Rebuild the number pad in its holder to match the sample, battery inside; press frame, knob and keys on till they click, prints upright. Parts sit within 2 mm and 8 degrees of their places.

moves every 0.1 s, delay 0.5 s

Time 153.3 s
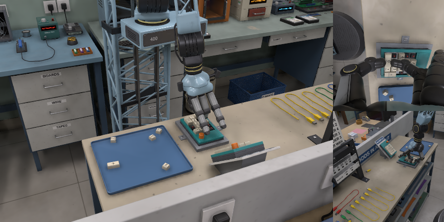C533 R531661492516599497537491408010t500481658i530620662m500515660r470614666e498485533

Ri500503498m500502500r500502498
Ri500504497r500503497
R500496500i500504496r500505496
R500493500r500505496
R502494497499500503500t500501500i500503498r500505496
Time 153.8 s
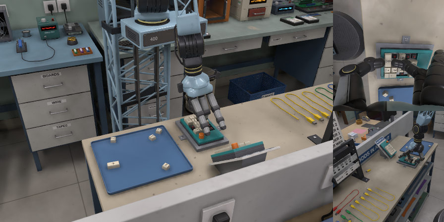C533 R531661492516599497537491408014t500479658i530620662m500517660r470619662e499485532

R504497493497500507500r500505496
R507500490497500509500
R507501490496500509500e542503511
R504503492497500506500e529504506
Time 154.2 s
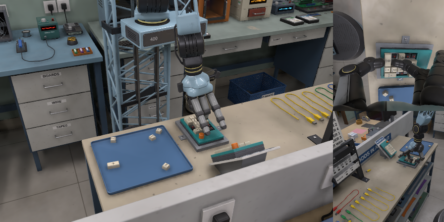C533 R531661492516599497537491408016t500479658i530622659m500518660r470619662e499485532

R501506496i500501499
R500506499
R500506500t500499501
Ri500502498
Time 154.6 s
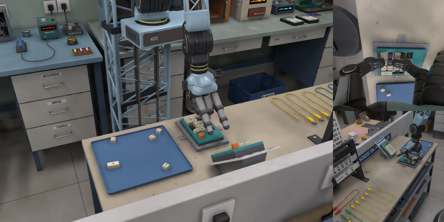C533 R532659489508600494538492408015t500480658i530624658m500519660r470624658e509484536

R500505499t500498503
hold
Rt500498504
Rt500497504
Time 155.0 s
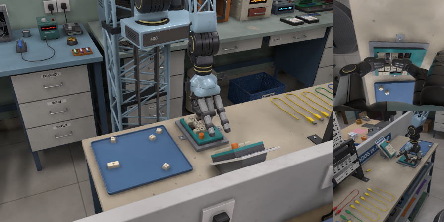C533 R533661488504600492538492408014t500481656i530623658m500519660r470624657e516485537

R501502499t500497505
R500499499
R493493495499498500500t500497505
R483487490499496500500
R469485481500493500500t500499501e476493500
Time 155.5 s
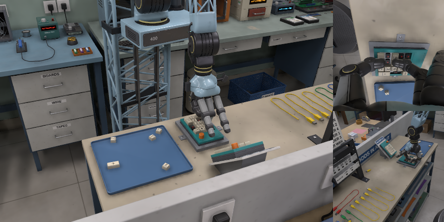C533 R533661488504600493538492408014t500481656i530623659m500519660r470624657e517486537

R459487473500491500500t500501498e468496493
R455490464500488500500t500502497e462501487
R455493459500487500500e460505483
R459496454500486500500e463510479
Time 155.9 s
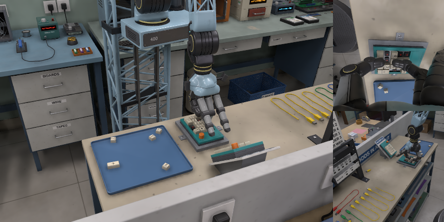C533 R531659486503600492540491409017t500478660i530623659m500519660r470624657e516485538

R465498450500485500500e467515476
R472501445500484500500e472520473
R480504442500484500500e477525471
R491509442499485499500e484530469
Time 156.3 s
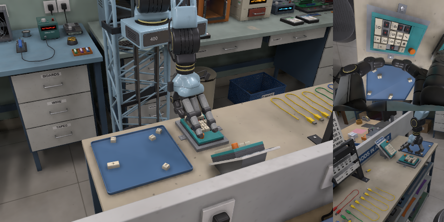C533 R512654472505600493555491417016t500479659i530623659m500519660r470624657e499484534

R498513444499486500500e490533468
R503515457499490500500e495529473
R504515474499494500500e498522481
R502511490e500512491
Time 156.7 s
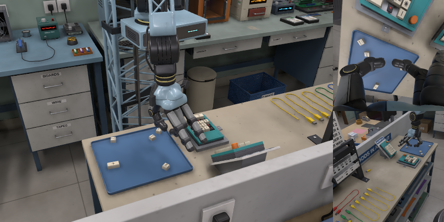C533 R501653453506600494570492429015t500480658i530623659m500519660r470624657e490489526

R501505497
hold
hold
hold
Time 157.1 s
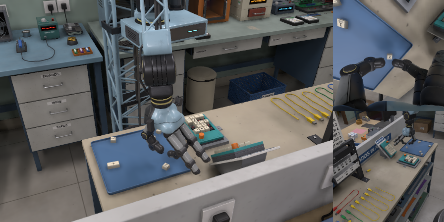C533 R500659433507600496582492443015t500480658i530623659m500519660r470624657e484502514

hold
hold
R500502500
R500506500
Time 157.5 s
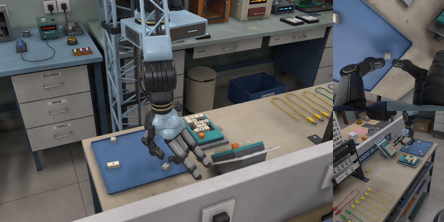C533 R500661432507600495582492444015t500480658i530623659m500519660r470624657e484505511

R500510501
R500512501
R500511501
R500509500
R500505500
R500502500t500501500i500502498m500498500
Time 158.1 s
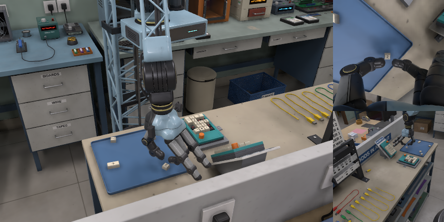C533 R500662432507600495582491444015t500480658i530623659m500519660r470624657e484505511

R500501500t500504500m500495500
Rm500495500
Rt500505500m500495500
R500500500t500499500m500499500
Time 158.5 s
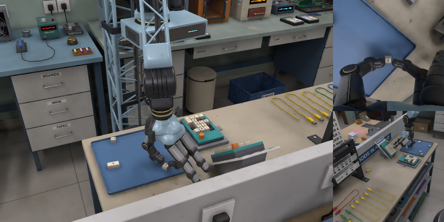C533 R500666432507600495582491443015t500480658i530623659m500519660r470624657e484508509

Rt500500498i500501499m500497498r500498502
Rt500500498i500499500r500496503
Rt500502499i500499501r500496504
R500497500
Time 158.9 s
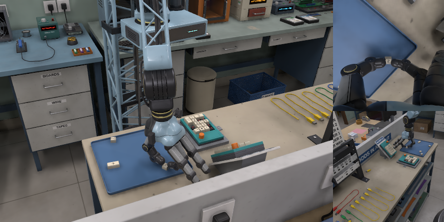C533 R500667432507600495582491444010t500482658i530622659m500515661r470624657e484508509

R500493501500501500500i500501499r500495504
R503484507500507500500t500502499r500497502
R508476515500515500500
R515475526500528500500i500498501r500498501
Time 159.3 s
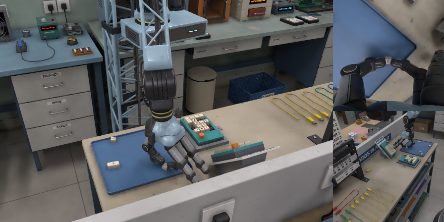C533 R500667432507600495582491444010t500481658i530619662m500515660r470621660e484509508

R520479535500538500500
R521485539501542500500i500497502
R521488538501541500500
R519493536501540500500
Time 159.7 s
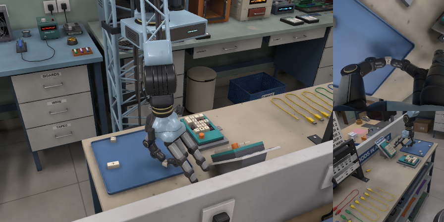C533 R501663433507600495578491438010t500482658i530619662m500515660r470617663e485506510

R519495535501538501500
R519497534501537501500
R519498534501537501500
R519499534501537500500
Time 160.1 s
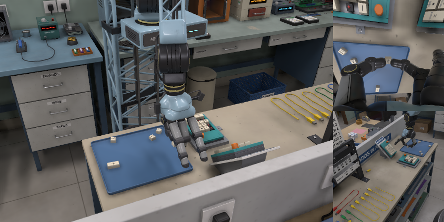C533 R509655447504600491536491407010t500482658i530617663m500515660r470616664e499494522

R519500533500537500500
R519501533500537501500
R519504534501538501500
R520506535501539500500
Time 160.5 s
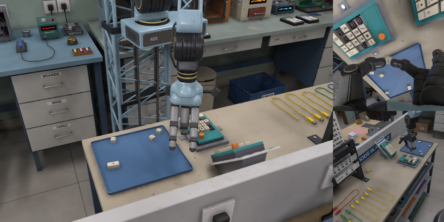C533 R517653463498600491475491404010t500482658i530616664m500515660r470616664e519488535

R516508530501533500500
R511509521501523501500
R506508511501513501500
hold
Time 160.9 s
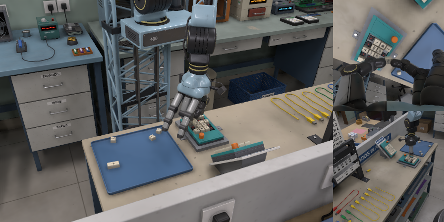C533 R524653475495600493434491425010t500482658i530616664m500515660r470616664e531487543

hold
hold
hold
hold
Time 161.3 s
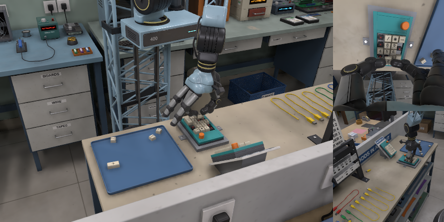C533 R530656486492600496409491459010t500482658i530616664m500515660r470616664e544489551

hold
R500502500
R500504500
R500507500
R500508500m500498499
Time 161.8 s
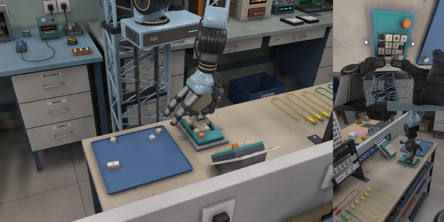C533 R530657487492600497408491461010t500482658i530616664m500515660r470616664e546490551

R500508500t500501500m500499500
R500505500t500499500m500501500
R500503500
Rt500498500m500502500
Rt500498500i500503497m500503500r500504497
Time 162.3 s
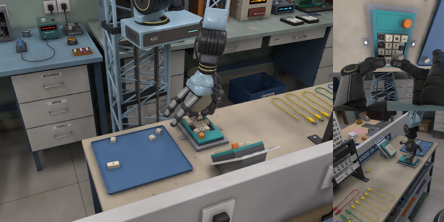C533 R530658486492600497408491461010t500482658i530616664m500515660r470616664e546491550

R500500500i500506495r500506495
Ri500507495r500507495
Ri500505496r500506496
Ri500503498
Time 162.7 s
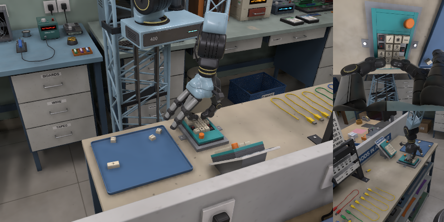C533 R530661486492600497408491461011t500481658i530616664m500515660r470616664e546493548

R500497500r500501499
R499495500i500504496
R495495498i500502498r500503498
R491497497500501500500
